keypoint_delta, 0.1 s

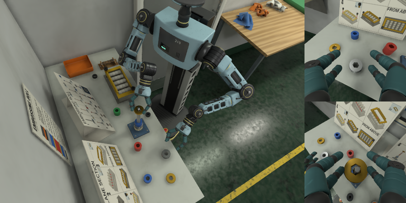R -12 867 515, -18 71 -68, -97 0 26, 47, tips 19 -32 131, 19 31 131, -19 33 131, -19 -31 131. L 186 1005 382, -53 55 -64, -77 -1 63, 59, tips 19 38 131, 19 -38 131, -19 -37 131, -19 37 131. Base. Camera 1893, 6 83 55, 100 -7 0

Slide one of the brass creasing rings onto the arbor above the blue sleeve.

R501502499506501498497502500t500500500i500500500m500459485r500534487 L501500499495501504502501498i500500500m500500500r500500500 B500500500
